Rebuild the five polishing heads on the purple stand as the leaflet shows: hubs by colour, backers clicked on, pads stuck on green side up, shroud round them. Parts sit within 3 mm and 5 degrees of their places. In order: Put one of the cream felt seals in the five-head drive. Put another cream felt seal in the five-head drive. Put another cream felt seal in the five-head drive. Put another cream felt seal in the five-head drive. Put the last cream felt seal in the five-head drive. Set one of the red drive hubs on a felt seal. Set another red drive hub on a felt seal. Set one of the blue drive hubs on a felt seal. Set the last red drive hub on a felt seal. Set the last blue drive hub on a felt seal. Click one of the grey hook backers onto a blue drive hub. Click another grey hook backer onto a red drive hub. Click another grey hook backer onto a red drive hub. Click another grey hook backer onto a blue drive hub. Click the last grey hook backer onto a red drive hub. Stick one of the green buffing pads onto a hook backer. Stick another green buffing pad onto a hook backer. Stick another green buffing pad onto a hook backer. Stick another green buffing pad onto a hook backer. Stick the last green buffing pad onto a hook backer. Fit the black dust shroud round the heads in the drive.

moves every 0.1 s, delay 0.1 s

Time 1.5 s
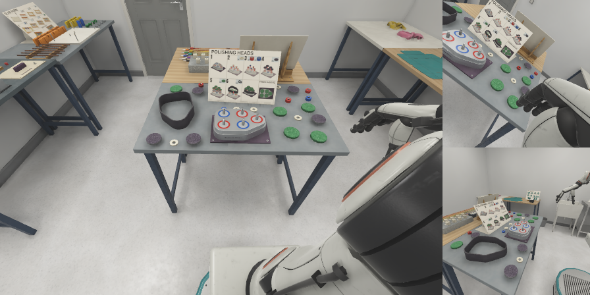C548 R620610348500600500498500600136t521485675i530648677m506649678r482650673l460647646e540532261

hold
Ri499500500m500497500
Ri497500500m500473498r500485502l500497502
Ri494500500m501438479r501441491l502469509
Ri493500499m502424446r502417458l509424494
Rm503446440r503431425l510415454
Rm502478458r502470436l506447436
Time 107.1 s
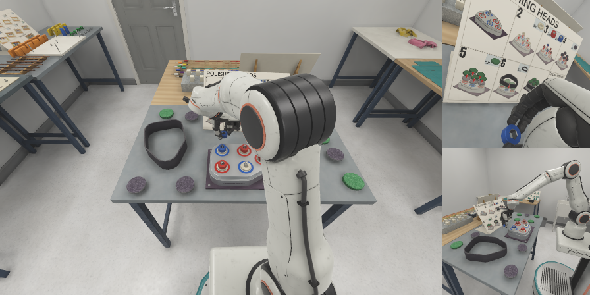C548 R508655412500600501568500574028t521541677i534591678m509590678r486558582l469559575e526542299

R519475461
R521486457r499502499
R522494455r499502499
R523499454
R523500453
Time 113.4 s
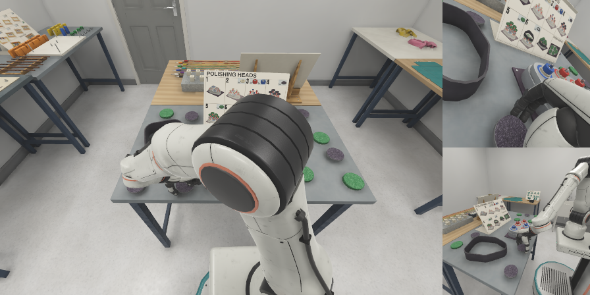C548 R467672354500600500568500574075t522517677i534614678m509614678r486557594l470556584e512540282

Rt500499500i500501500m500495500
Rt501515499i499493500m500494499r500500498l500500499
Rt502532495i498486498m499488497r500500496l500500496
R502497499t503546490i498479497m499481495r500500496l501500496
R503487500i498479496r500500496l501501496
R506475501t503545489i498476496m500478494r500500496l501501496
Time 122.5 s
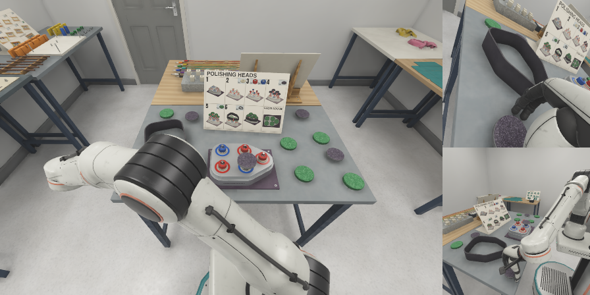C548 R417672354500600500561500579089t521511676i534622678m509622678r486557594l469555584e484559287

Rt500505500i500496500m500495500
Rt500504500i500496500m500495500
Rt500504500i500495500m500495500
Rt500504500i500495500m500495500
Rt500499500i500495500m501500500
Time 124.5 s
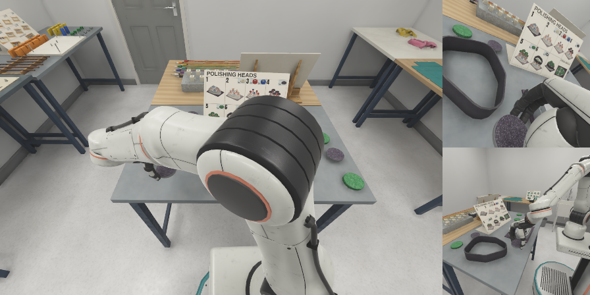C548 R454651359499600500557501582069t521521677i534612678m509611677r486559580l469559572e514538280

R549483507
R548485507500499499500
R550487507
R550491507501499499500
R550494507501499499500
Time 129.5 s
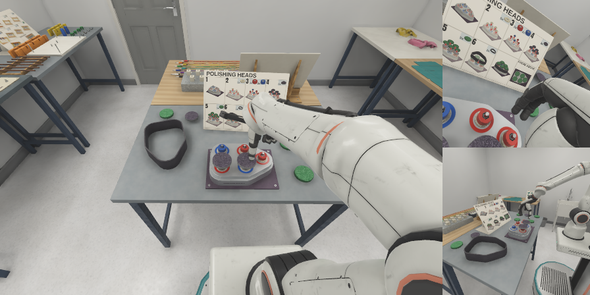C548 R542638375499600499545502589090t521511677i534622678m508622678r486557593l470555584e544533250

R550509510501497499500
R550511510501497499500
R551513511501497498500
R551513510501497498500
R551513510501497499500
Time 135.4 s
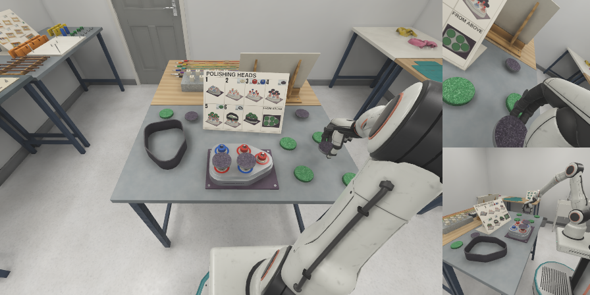C548 R621657390501600500523500597069t521520677i534610678m509610677r486558584l470557576e562538288

R450483490500501501500
R450483490499501501500
R450483490499501501500r500502498l500501499
R450483490499501501500
R449484490499501501500
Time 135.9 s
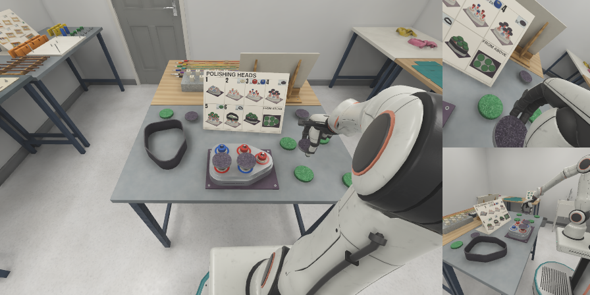C548 R594647386501600501526499597069t521520677i534610678m509610677r486559581l469559573e547533272

R450487491499501501500
R448491490499501501500
R448494490499501501500
R449497490
R452500491499501501500
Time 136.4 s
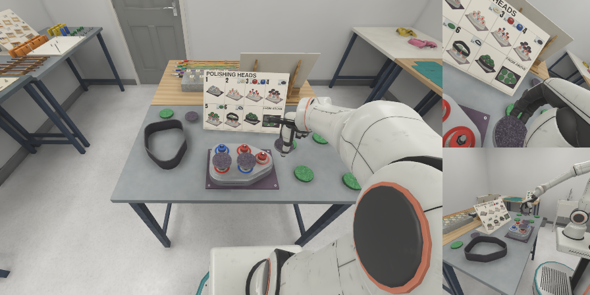C548 R566641380501600500529499596069t521520677i534610678m509610677r486560580l469559572e541532256

R462503493
R474504495
R486503498
Rt505546489r500501499
R500500500500500501500
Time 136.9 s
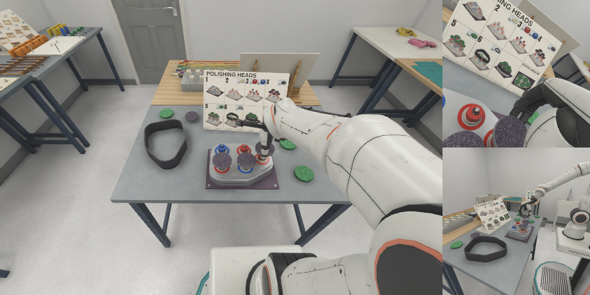C548 R548642377501600500530500595069t521520677i534610678m509610677r486560580l469559572e542533251

hold
R500500499500500501500
hold
hold
R501499500
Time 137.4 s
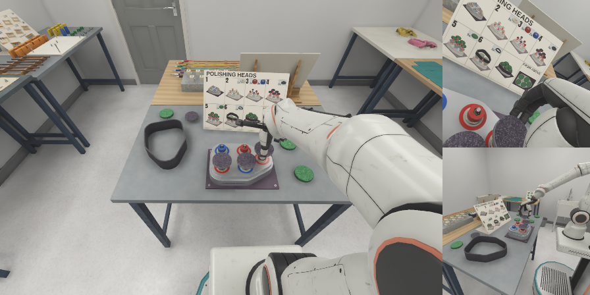C548 R548643377500600500530500595069t522520677i534610678m509610677r486561579l469559572e542533251

hold
R501502500
R502507501
R502510501
R501511500
R501511499
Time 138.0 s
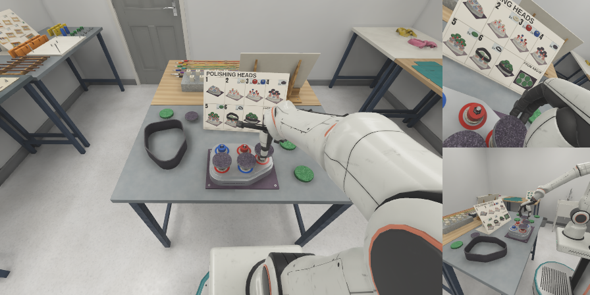C548 R549645378500600500530500595069t522520677i534610678m509610677r486561579l469559572e542532254

R501510499
R500509500
R500510499
R501512499t503546489
R501513499
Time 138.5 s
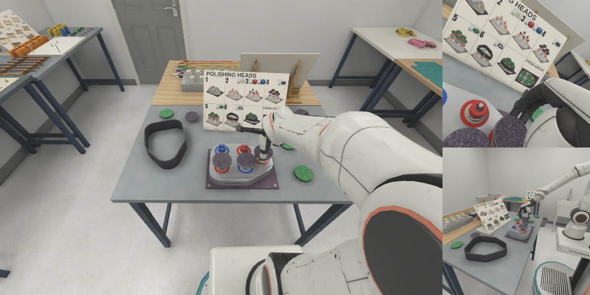C548 R549649378500600500530500595069t522520677i534610678m509609677r486561579l469559572e542532256

R501513499
hold
R501508498
R501500498
R501496499
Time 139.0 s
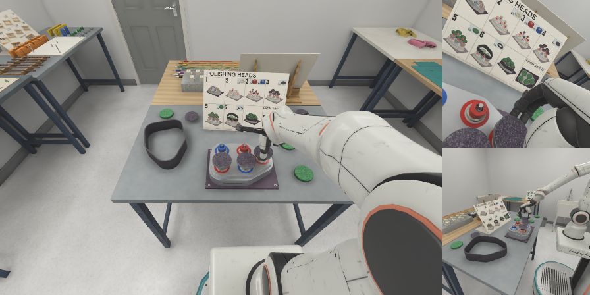C548 R549649378500600500530500595069t521520676i534610678m509609677r486561579l469559572e542532256

hold
hold
R501498499t502535494i498483498m499483496
R501499499t500512499i499494499m500494499
Rt500499500i500501500m500501500
Rt500499500i500501500
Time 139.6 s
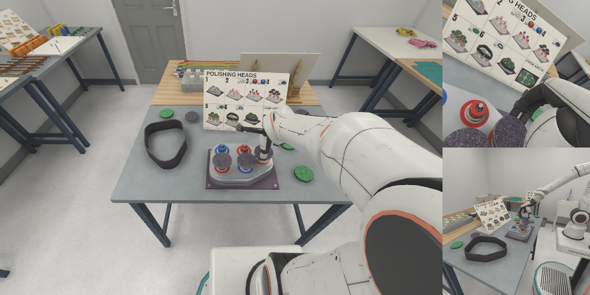C548 R549648378500600500530500595071t522519677i534611678m509610678r486561579l469559572e542532255

Rt500499500i500502500m500502500
Rt500498500i500502500m500502500
R500498500t499495500i500505500m500505500r500499502l500499502
R500495500t499491500i499510500m500510500r500496504l500500504
R500485500t500494500i499508500m500508500r500498509l501497507
R500476499t500498500i499504500r500499506l501499504
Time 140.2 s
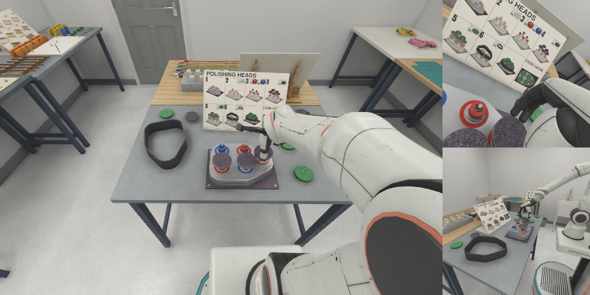C548 R549647378500600500530500595084t521512677i534618678m509617678r486559581l468559574e542532255

R500473499r500500504l501498506
R500476499t500501500r500500503l501498504
R500486500l501498504
Rr500500503l500500502
Rr500500503l500500502
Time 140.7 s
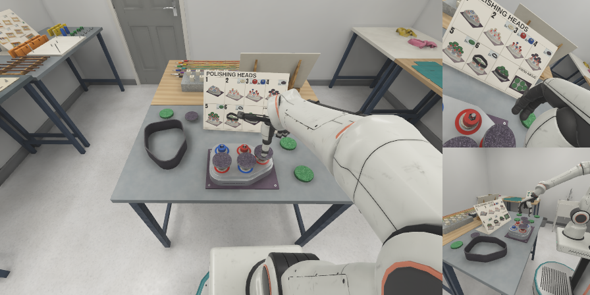C548 R549635378500600500530500595091t521510677i533622678m509622678r486557590l470555583e542533248

R501500500r500500503
hold
B501501500
B508504500
B521510500
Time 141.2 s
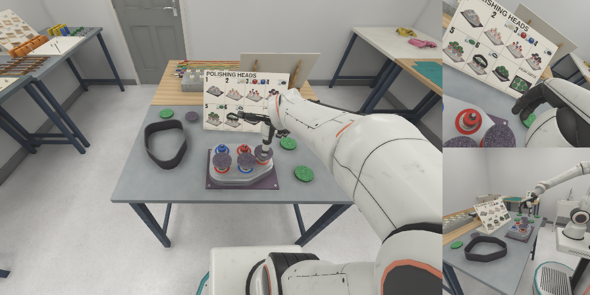C548 R549636378500600500530500595090t521510677i533622678m509622678r486557593l469555585e542533249

B535517500
B544521500
B548523499
B544521499
B535517500
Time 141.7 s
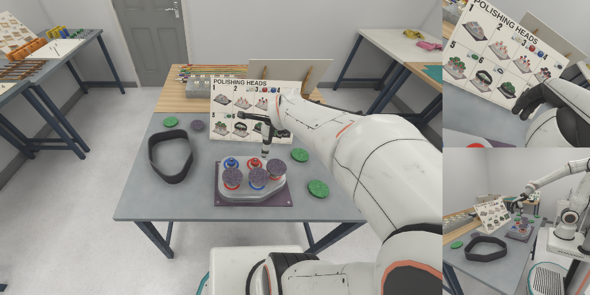C548 R549636377500600500530500595090t521510677i533622678m509622678r486557593l469555585e543533246

B523511500
hold
hold
hold
hold
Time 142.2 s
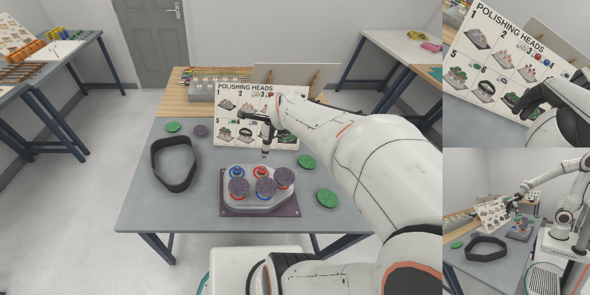C548 R549636377500600500530500595090t521510677i533622678m509622678r486557593l469555585e542533249

hold
hold
hold
R499500500
R489501504500501500500
R477503508
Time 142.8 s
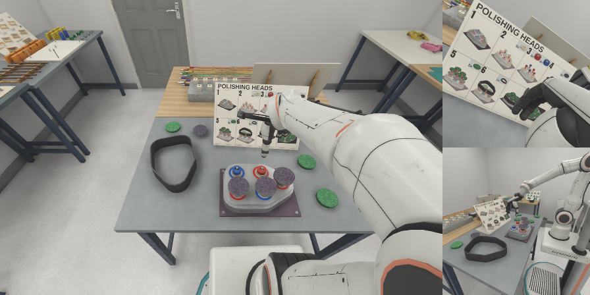C548 R549636378500600500530500595090t521510677i533622678m509622678r486557593l469555585e542533249

R466505512500502500500
R458506515500503500500
R454506517500502500500
R453507517500502500500
R454507518500504501500
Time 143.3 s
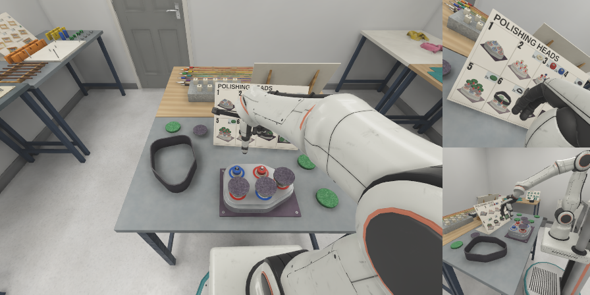C548 R529638385501600500534500594090t521510677i533622678m509622678r486557593l469555585e543532260

R453507519500505501500
R454506521500505501500
R456506523501506501500
R458506524501507501500
R458505525500507501500
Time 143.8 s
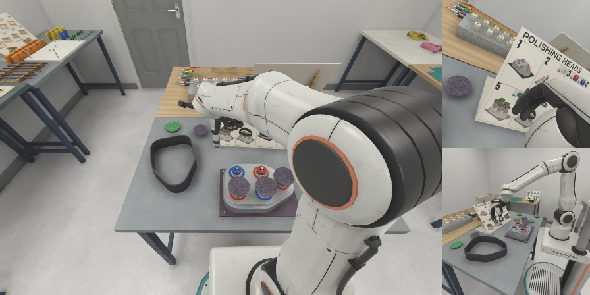C548 R504642396501600500544500590090t521510677i533622678m509622678r486557593l469555585e534534280

R457506527500508500500
R459508527501508500500
R462510529501509501500
R466512531501511501500
R475517533501513501500
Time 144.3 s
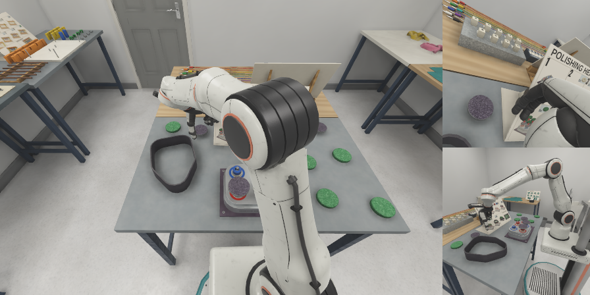C548 R481647412501600500558500582090t521510677i533622678m509622678r486557593l469555585e517545301

R483520536501516501500
R493522535501518501500
R501523533501519500500
R507521526501517500500
R511518518501514501500
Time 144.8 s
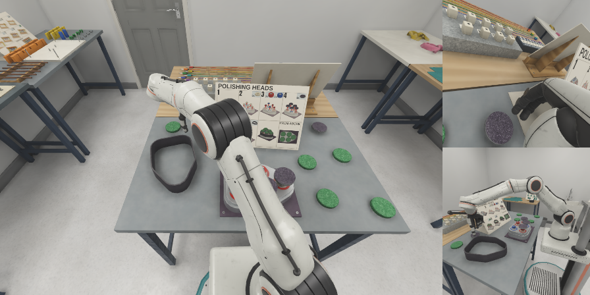C548 R473658430501600499581500559090t521510677i533622678m509622678r486557593l469555585e503569322

R510511509501509501500
R505504503501504500500
hold
hold
hold
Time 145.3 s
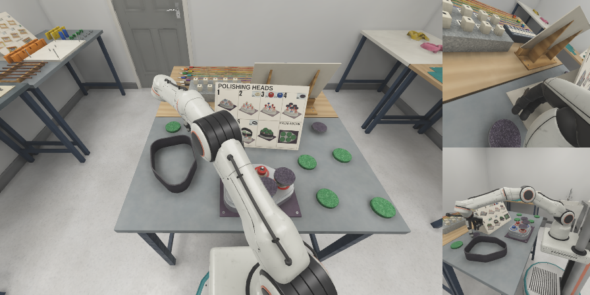C549 R476664436500600500589500546090t521510677i533622678m509622678r486557593l469555585e501579329

hold
hold
R503498499
hold
hold
hold
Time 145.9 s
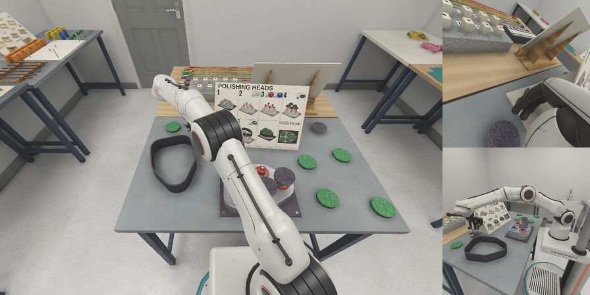C549 R477664436500600500589500546090t521510677i533622678m509622678r486557593l469555585e501579328

R503507499
R505516500
R504519500
R502514499
R501507498
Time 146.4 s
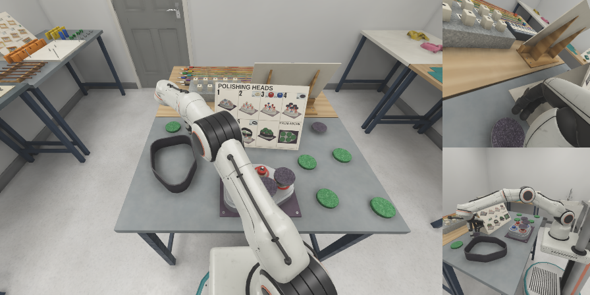C549 R478670436500600500589500546090t521510677i533622678m509622678r486557593l469555585e501580329

hold
hold
R501499499t500503500i500498500m500497500
R501500499t500505500i500495500m500495500
Rm500495500
Rt500504500i500495500m500495500
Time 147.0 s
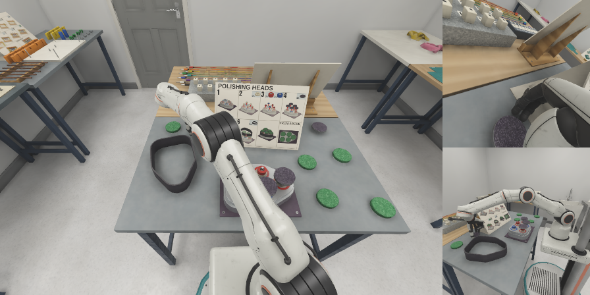C549 R478672436500600500589500546083t522514677i533619678m509618678r486557593l469555585e501581330

Rt500504500i500495500m500495500
Rt500504500i500495500m500495500
Rt500504500i500495500m500495500
Rt500499500i501500500m500495500
Rt500506499i500497499m500497499
Rt501524497i499489499m500491498r500500497l501501497
